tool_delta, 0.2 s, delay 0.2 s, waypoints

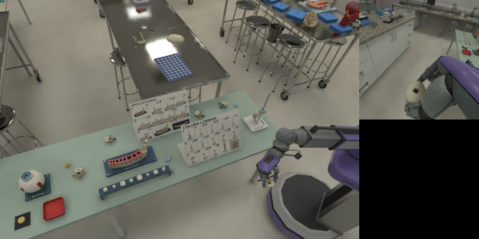R 440 988 461, 19 87 -45, -92 0 -39, 24, tips 16 14 122, 16 73 123, 7 33 70, -8 28 64, -17 31 56. Base. Camera 1390, 2 76 65, 100 -3 0

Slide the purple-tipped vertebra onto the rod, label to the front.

R500499499500500500484t501523495i503477495m500500501r500500499l501500501 B456431501
